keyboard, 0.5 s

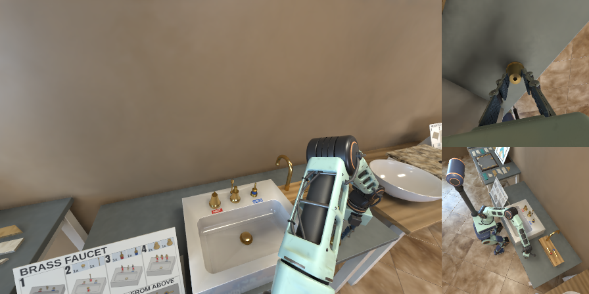R 527 702 428, -1 100 1, 92 1 -40, 35. Base. Camera 763, 0 51 86, 100 0 0

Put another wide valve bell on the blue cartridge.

> a11 r84 w1 q15 x34
